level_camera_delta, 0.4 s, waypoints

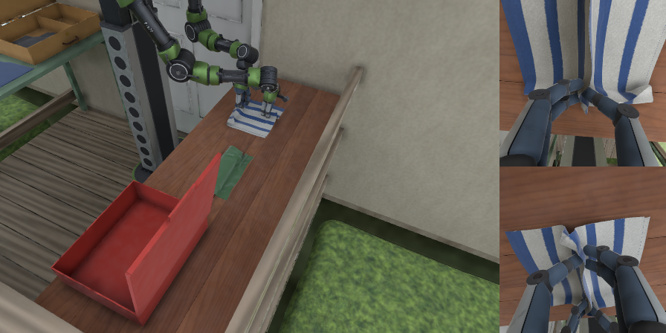R 116 929 1199, -6 100 0, -45 -3 -89, 0, tips 0 -7 142, 12 9 145, -12 8 145. L 1 929 1257, 8 100 0, -45 3 -89, 0, tips 0 7 142, 12 -8 145, -12 -8 145. Base. Camera 973, 3 73 68, 100 -4 0

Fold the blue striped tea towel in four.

R504488507501500499500t500509496i500493497m500492497 L503489507500501500500t500493497i500506498m500507498 B500500500
